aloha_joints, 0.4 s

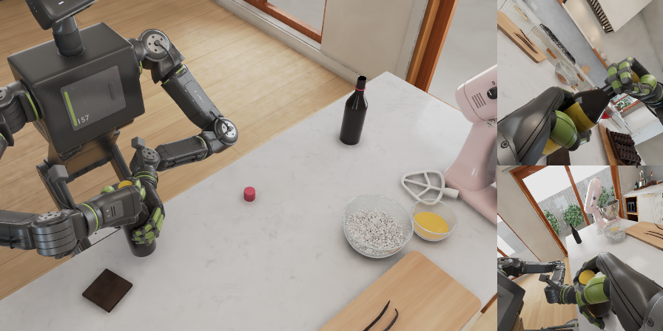R joints 88 42 -70 73 147 -85 1, 454 -111 269, -73 47 -50, 53 85 2, 0, tips 17 45 121, 22 53 123, 6 48 122, -10 45 57, -22 42 51. L joints 46 15 -69 115 159 55 -27, 480 -141 164, 35 -94 -2, -94 -35 0, 33, tips 16 -21 122, 22 -71 124, 4 -66 124, -12 -70 120, -27 -83 109. Torso joints 429. Camera 1150 -375 1044, -53 46 -71, 65 76 1
[0.800, 0.254, -1.207, 2.002, 2.769, 0.968, -0.479, 0.35, 0.016, -0.021, 0.122, 0.022, -0.071, 0.124, 0.004, -0.066, 0.124, -0.012, -0.070, 0.120, -0.027, -0.083, 0.109, 1.533, 0.725, -1.220, 1.271, 2.563, -1.484, 0.021, 0.00, 0.017, 0.045, 0.121, 0.022, 0.053, 0.123, 0.006, 0.048, 0.122, -0.010, 0.045, 0.057, -0.022, 0.042, 0.051, 0.429]

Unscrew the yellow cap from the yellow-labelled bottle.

[0.800, 0.255, -1.208, 2.000, 2.761, 0.960, -0.479, 0.20, 0.019, -0.065, 0.106, 0.020, -0.045, 0.117, 0.005, -0.053, 0.119, -0.012, -0.065, 0.119, -0.027, -0.081, 0.109, 1.532, 0.724, -1.220, 1.271, 2.563, -1.484, 0.022, 0.00, 0.016, 0.080, 0.097, 0.020, 0.035, 0.113, 0.005, 0.034, 0.113, -0.010, 0.044, 0.056, -0.021, 0.041, 0.051, 0.429]
